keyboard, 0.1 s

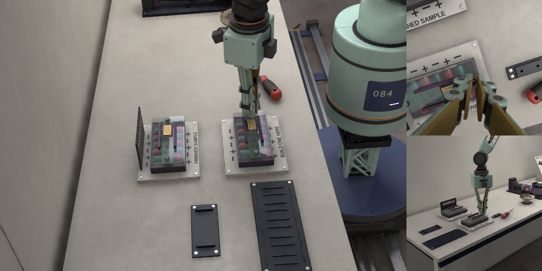R 65 862 1033, 1 100 0, 41 -1 91, 7. Camera 933, -4 68 73, 100 6 0

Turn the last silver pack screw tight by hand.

> e9 x7
